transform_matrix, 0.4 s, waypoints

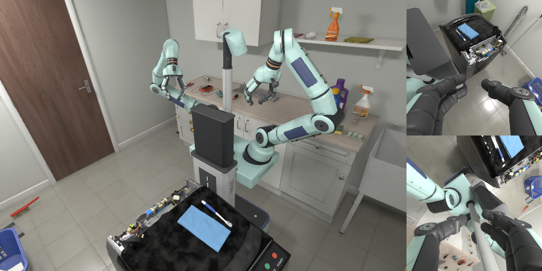R -105 -225 1431, 1 36 -93, -79 57 22, 30, tips 0 -27 177, 15 25 178, -15 25 178. L -222 228 1374, -37 -36 -85, -85 50 15, 30, tips 0 26 176, 15 -26 178, -15 -26 178. Camera -961 -733 1869, 59 60 -54, 69 -73 -6
right matrix: -0.615 -0.788 0.006 -0.105 -0.733 0.575 0.365 -0.225 -0.291 0.220 -0.931 1.431; gripper: 0.030; thumb: 0.000 -0.027 0.177; index: 0.015 0.025 0.178; middle: -0.015 0.025 0.178
left matrix: -0.375 -0.849 -0.371 -0.222 -0.783 0.505 -0.363 0.228 0.496 0.154 -0.855 1.374; gripper: 0.030; thumb: 0.000 0.026 0.176; index: 0.015 -0.026 0.178; middle: -0.015 -0.026 0.178

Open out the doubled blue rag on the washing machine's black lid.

right matrix: -0.528 -0.849 0.000 -0.214 -0.808 0.503 0.306 -0.254 -0.260 0.161 -0.952 1.386; index: 0.015 0.026 0.178; middle: -0.015 0.026 0.178
left matrix: -0.627 -0.631 -0.457 -0.353 -0.549 0.774 -0.315 0.205 0.553 0.053 -0.831 1.310; thumb: 0.000 0.027 0.176
